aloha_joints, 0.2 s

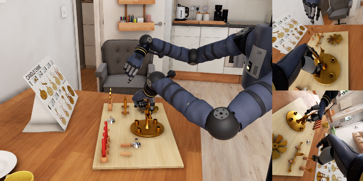R joints 53 45 -36 87 87 -71 -68, 626 -236 186, 43 3 -90, 9 99 8, 19, tips 15 23 124, 16 70 125, 7 43 75, -10 40 66, -21 39 59. L joints 60 25 -67 92 70 -57 14, 542 -35 113, -16 -22 -96, -67 74 -6, 17, tips 14 -25 124, 15 -70 125, 6 -44 71, -10 -41 63, -22 -40 57. Torso joints 641. Base. Camera 582 1019 592, 1 -94 -35, -100 -1 1
[1.054, 0.439, -1.161, 1.601, 1.215, -0.994, 0.245, 0.18, 0.014, -0.025, 0.124, 0.015, -0.070, 0.125, 0.006, -0.044, 0.071, -0.010, -0.041, 0.063, -0.022, -0.040, 0.057, 0.921, 0.786, -0.636, 1.510, 1.518, -1.234, -1.193, 0.19, 0.015, 0.023, 0.124, 0.016, 0.070, 0.125, 0.007, 0.043, 0.075, -0.010, 0.040, 0.066, -0.021, 0.039, 0.059, 0.641, 0.000, 0.000, 0.000]

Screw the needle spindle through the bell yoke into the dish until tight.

[1.008, 0.444, -1.174, 1.763, 0.806, -1.079, 0.820, 0.17, 0.015, -0.025, 0.124, 0.015, -0.069, 0.125, 0.006, -0.044, 0.073, -0.010, -0.041, 0.064, -0.022, -0.040, 0.059, 0.920, 0.786, -0.637, 1.511, 1.517, -1.234, -1.193, 0.19, 0.015, 0.023, 0.124, 0.015, 0.071, 0.125, 0.006, 0.043, 0.075, -0.010, 0.040, 0.065, -0.021, 0.039, 0.059, 0.641, 0.000, 0.000, 0.000]
